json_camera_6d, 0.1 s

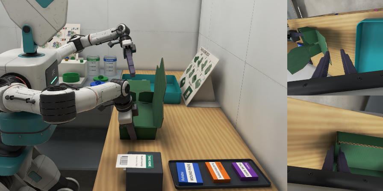R -42 163 1162, 17 74 65, -2 -66 75, 9. L -58 -117 1487, 21 94 -28, -5 30 95, 35. Camera 564, 3 -94 -33
{"right": {"position": [-0.042, 0.163, 1.162], "rotation": [-0.985, 0.146, 0.095, -0.025, -0.659, 0.752], "gripper": 0.009}, "left": {"position": [-0.058, -0.117, 1.487], "rotation": [-0.976, 0.190, -0.108, -0.047, 0.298, 0.953], "gripper": 0.035}}

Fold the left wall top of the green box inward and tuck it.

{"right": {"position": [-0.043, 0.168, 1.163], "rotation": [-0.986, 0.137, 0.099, -0.021, -0.683, 0.730], "gripper": 0.000}, "left": {"position": [-0.058, -0.081, 1.497], "rotation": [-0.976, 0.190, -0.105, -0.048, 0.284, 0.958], "gripper": 0.035}}
